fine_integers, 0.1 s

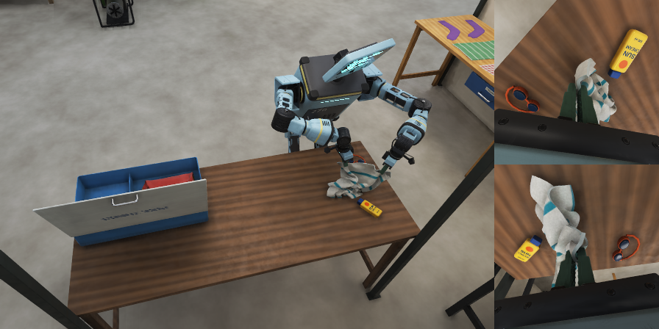R 488 -46 174, 8 28 -96, -100 1 -8, 6. L 572 138 159, -1 -18 -98, 61 -78 14, 5. Base. Camera 1482 -876 1488, -63 18 -75, 25 97 3
48808,-4574,17389,-20329,20375,2127,613,57176,13824,15851,28170,9499,-1034,491,0,0,0

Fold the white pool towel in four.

48883,-5779,18888,-20236,20460,2110,531,56825,13431,16947,27634,10559,-1165,277,-2,4,0
